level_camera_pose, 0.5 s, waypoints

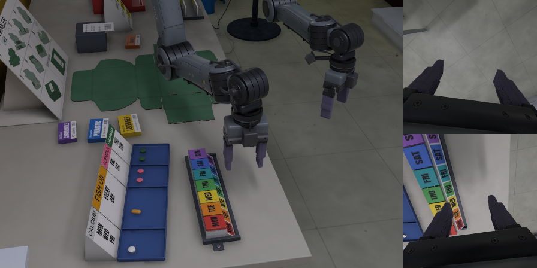R 101 758 931, 0 100 0, 99 0 16, 66. L 379 780 1211, 0 100 0, 61 0 80, 94. Base. Camera 1669, 0 59 81, 100 0 0
R525690483500600500599500516066 L595695553500600500561500580094 B500500500

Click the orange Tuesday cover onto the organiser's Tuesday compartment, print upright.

R536688494500600500599500516066
